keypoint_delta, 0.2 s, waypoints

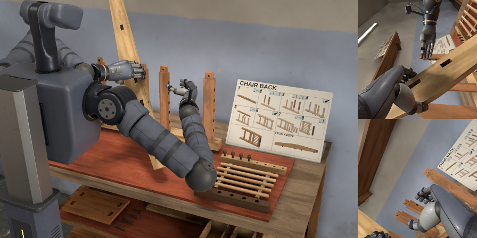R -18 643 1642, -66 -12 74, 75 4 67, 57, tips 15 11 125, 21 83 126, 4 83 125, -13 84 122, -27 86 110. L -186 631 1672, 33 52 79, -92 36 14, 67, tips 16 -5 124, 21 -87 125, 5 -87 126, -12 -87 121, -27 -87 109. Base. Camera 1000, 0 43 90, 100 1 0

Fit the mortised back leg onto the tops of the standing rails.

R499490504494490486488485492t500500500i500500500m500500500r500500500l500500500 L501483513551446522519470489t496458491i500521498m500511498r500505500l501503501 B500500500
